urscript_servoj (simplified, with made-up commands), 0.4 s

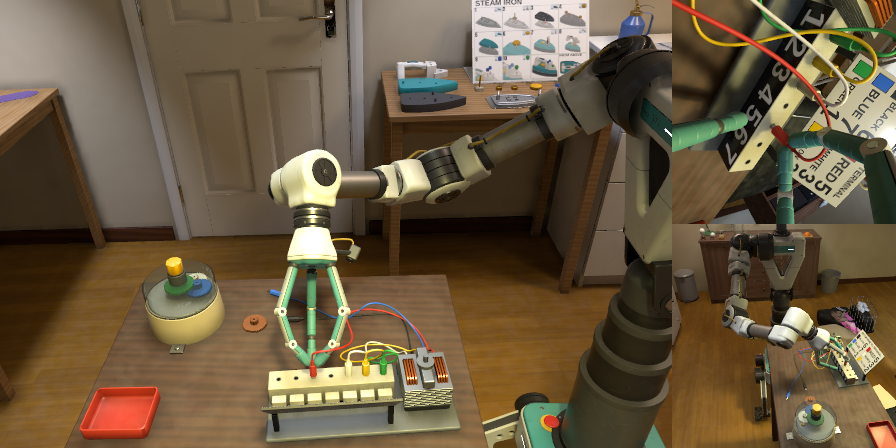R joints 57 9 -42 74 -106 80 124, 597 197 80, -2 71 -70, -12 70 71, 31, tips 0 -47 200, 8 7 197, -7 5 196. Torso joints 289. Camera 506 773 719, 6 -83 -56, -100 -5 -4
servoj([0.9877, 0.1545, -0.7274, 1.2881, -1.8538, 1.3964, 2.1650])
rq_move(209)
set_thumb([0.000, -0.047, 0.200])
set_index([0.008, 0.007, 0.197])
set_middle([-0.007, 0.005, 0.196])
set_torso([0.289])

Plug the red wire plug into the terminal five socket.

servoj([0.9722, 0.1586, -0.7345, 1.2796, -1.8590, 1.3867, 2.1500])
rq_move(227)
set_index([0.001, 0.001, 0.194])
set_middle([0.002, -0.002, 0.192])
